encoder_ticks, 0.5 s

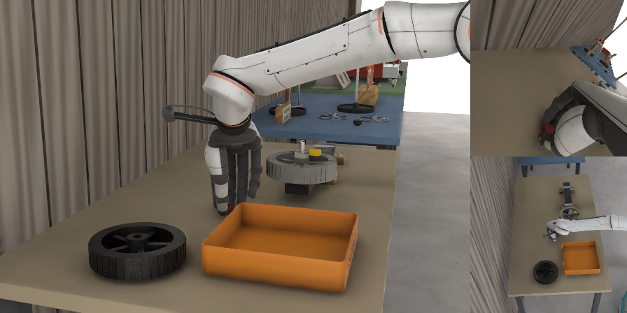R joints -2 59 49 -56 66 57, 880 -71 24, 0 -1 -100, 56 -83 1, 13, tips 21 51 176, 30 83 178, 5 86 178, -17 79 173, -40 82 155. Torso joints 491. Camera 269 808 382, 54 -81 -24, -83 -55 0
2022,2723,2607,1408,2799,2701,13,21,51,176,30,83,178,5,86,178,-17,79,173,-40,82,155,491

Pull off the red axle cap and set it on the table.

2022,2723,2608,1408,2798,2703,25,21,43,176,30,91,178,5,93,179,-18,88,173,-40,91,155,491
